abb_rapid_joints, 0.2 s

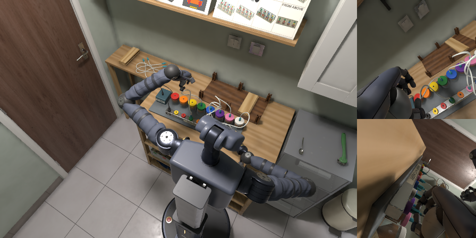R joints 49 44 -93 122 -45 -28 13, 458 17 941, 94 30 -17, -30 95 1, 0, tips 15 36 106, 18 57 109, 7 45 63, -10 43 56, -22 42 51. L joints 95 76 -52 124 88 -99 45, 420 323 1228, 1 0 -100, -100 0 -1, 15, tips 17 -26 106, 17 -69 107, 7 -44 74, -10 -40 66, -21 -39 59. Torso joints 721. Base. Camera -383 -126 2204, 49 31 -81, 50 -86 -3
T_ROB_R: MoveAbsJ [48.5,43.8,-93.1,122.0,-44.9,-27.7,12.7], vmax, fine, tool0;
T_ROB_R: g_MoveTo 0.5;
T_ROB_R: Set_thumb [15.5,35.7,106.0];
T_ROB_R: Set_index [18.2,57.3,108.9];
T_ROB_R: Set_middle [6.5,45.0,62.9];
T_ROB_R: Set_ring [-10.1,43.1,55.8];
T_ROB_R: Set_little [-21.8,41.9,50.6];
T_ROB_L: MoveAbsJ [95.4,76.2,-52.3,123.9,87.6,-99.4,45.1], vmax, fine, tool0;
T_ROB_L: g_MoveTo 15.2;
T_ROB_L: Set_thumb [16.8,-26.0,105.9];
T_ROB_L: Set_index [17.1,-68.5,107.4];
T_ROB_L: Set_middle [6.5,-43.8,74.0];
T_ROB_L: Set_ring [-9.8,-40.4,66.3];
T_ROB_L: Set_little [-21.5,-39.3,59.4];
Set_torso [721.5];
Set_base [0.0,0.0,0.0];

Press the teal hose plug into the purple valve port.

T_ROB_R: MoveAbsJ [48.3,44.1,-93.1,122.5,-45.2,-27.9,12.4], vmax, fine, tool0;
T_ROB_R: g_MoveTo 1.7;
T_ROB_R: Set_thumb [15.5,33.7,106.0];
T_ROB_R: Set_index [18.2,58.3,108.9];
T_ROB_R: Set_middle [6.5,44.3,62.6];
T_ROB_R: Set_ring [-10.2,43.4,55.6];
T_ROB_R: Set_little [-21.4,41.9,50.6];
T_ROB_L: MoveAbsJ [95.5,76.0,-52.3,123.8,87.7,-99.6,45.2], vmax, fine, tool0;
T_ROB_L: g_MoveTo 15.1;
T_ROB_L: Set_thumb [16.2,-26.2,106.0];
T_ROB_L: Set_index [17.0,-68.4,107.3];
T_ROB_L: Set_middle [6.5,-43.7,73.4];
T_ROB_L: Set_ring [-9.9,-40.4,65.6];
T_ROB_L: Set_little [-21.1,-39.1,58.8];
